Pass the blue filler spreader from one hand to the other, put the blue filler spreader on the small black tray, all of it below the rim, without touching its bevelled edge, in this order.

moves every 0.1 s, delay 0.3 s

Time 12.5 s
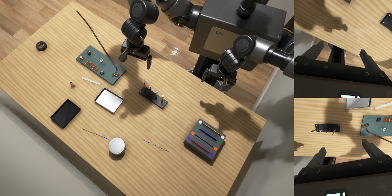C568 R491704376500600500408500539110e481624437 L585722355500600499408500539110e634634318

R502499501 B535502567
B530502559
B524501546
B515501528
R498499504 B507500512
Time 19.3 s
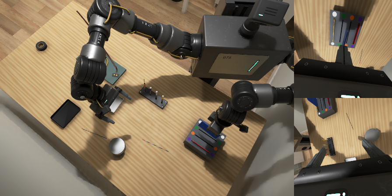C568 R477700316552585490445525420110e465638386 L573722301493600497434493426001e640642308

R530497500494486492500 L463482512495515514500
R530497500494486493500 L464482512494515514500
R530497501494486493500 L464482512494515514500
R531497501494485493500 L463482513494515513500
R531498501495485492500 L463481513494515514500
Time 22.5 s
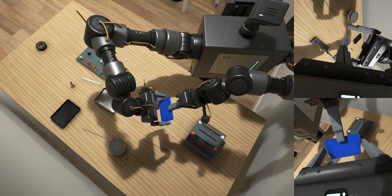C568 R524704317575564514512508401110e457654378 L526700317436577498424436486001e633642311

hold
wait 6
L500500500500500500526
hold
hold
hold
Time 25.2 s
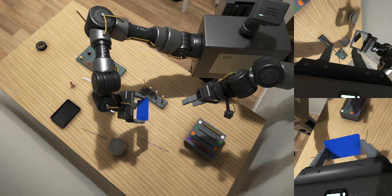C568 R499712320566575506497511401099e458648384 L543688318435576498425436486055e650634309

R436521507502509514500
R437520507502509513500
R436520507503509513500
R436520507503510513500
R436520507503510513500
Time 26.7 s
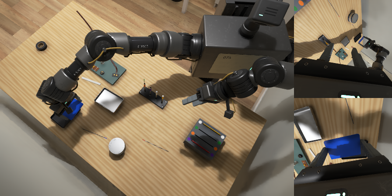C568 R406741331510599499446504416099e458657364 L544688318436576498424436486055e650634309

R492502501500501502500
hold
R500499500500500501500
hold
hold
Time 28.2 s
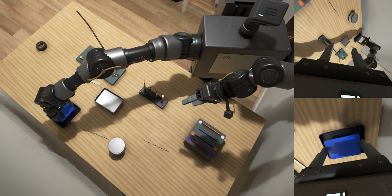C568 R391760333500600501440501420099e455677358 L543688318436577498424436486055e650634309

hold
hold
R500499500
hold
hold
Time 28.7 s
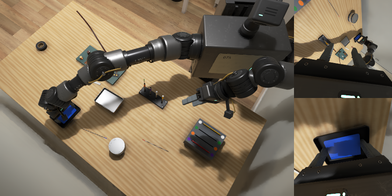C568 R390767333500600500440500420099e454681358 L544688318436577498424436486055e650634309

R500500500500500500510
R501500500500500500506
hold
hold
R500497500
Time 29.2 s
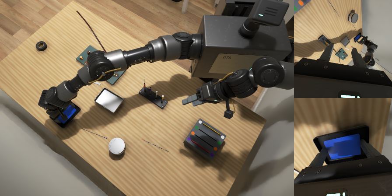C568 R390767333500600500440500420099e454681358 L544688318436577498424436486055e650634309

R500493500
R500485500
R500476500
R501465500
R501457500
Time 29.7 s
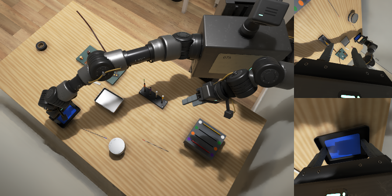C568 R390766333500600500440500420105e454680358 L543688318436577498424436486055e650634309

R501452500500500500503
R500453500
R500459500500500500505
R500471500
R501482500
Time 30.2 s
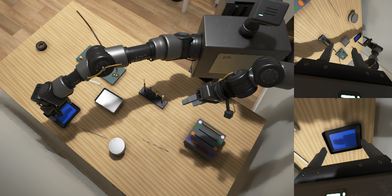C568 R390752333500600500440500420105e456671358 L544688318436577498424436486055e650634309

hold
L500500500
hold
hold
hold
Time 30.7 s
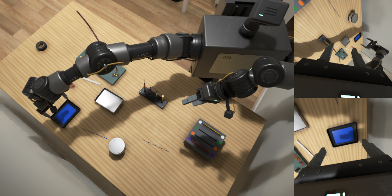C568 R390737333500600500440500420110e458665357 L544688318436577498424436486055e650634309

hold
hold
hold
hold
hold
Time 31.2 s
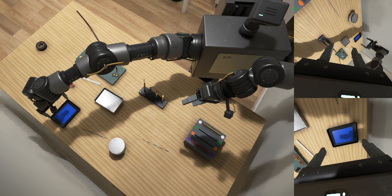C568 R390737333500600500440500420110e458665357 L544688318436577498424436486055e650634309

hold
hold
hold
hold
hold
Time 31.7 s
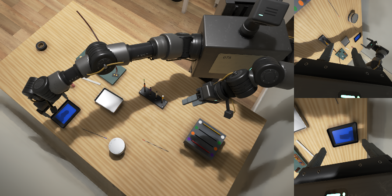C568 R390737333500600500440500420110e458665357 L544688318436577498424436486055e650634309

done
